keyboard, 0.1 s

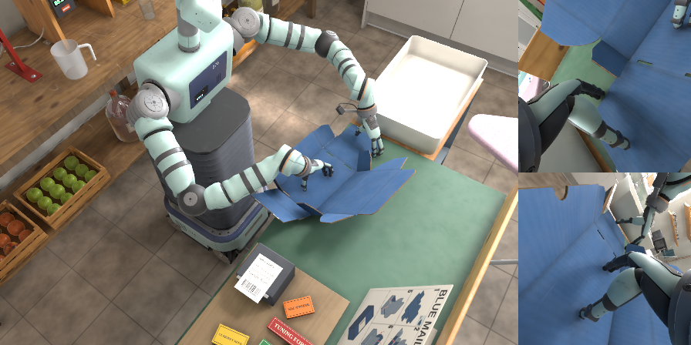R 115 1160 775, 15 98 -15, 80 -3 60, 81, tips 15 -8 103, 18 81 106, 4 90 105. L 293 1157 917, -7 99 10, -54 -12 84, 81, tips 13 10 103, 18 -89 104, 3 -91 105. Base. Camera 1175, -5 82 57, 100 6 0

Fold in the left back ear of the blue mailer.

R> d1 q1 x15 L> a2 w4 q1
